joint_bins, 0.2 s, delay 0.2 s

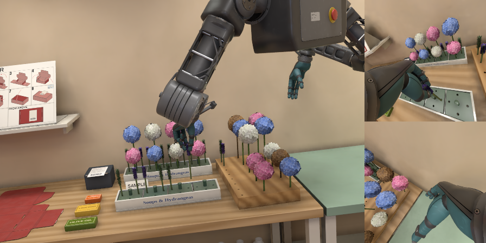R joints -37 20 39 136 49 -96 31, 250 -395 340, -25 49 -84, 77 -43 -48, 96, tips 15 -12 123, 21 106 124, 4 106 125, -13 107 122. L joints 2 44 -47 120 1 -63 59, 392 166 213, -1 -2 -100, -100 5 1, 8, tips 15 -33 125, 24 -57 125, 7 -55 125, -10 -41 63. Torso joints 764. Base. Camera -634 1067 617, 74 -64 -21, -67 -74 -11

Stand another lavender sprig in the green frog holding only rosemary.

128 128 128 128 128 128 128 255 128 128 128 128 128 128 128 128 128 128 128 128 128 127 128 124 128 132 128 0 128 128 128 128 128 128 128 128 128 128 128 128 128 128 128 128
